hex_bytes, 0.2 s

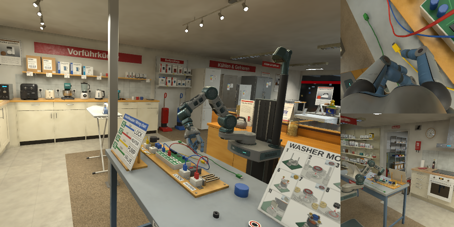R 199 403 1179, 36 79 -50, -45 62 65, 0, tips 0 21 129, 26 0 157, 0 -19 97, -26 0 157. Base. Camera 467, 1 15 99, 100 -5 0

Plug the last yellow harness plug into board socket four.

8167F5984800800800FFF800800800800800800800800800800800800800800800
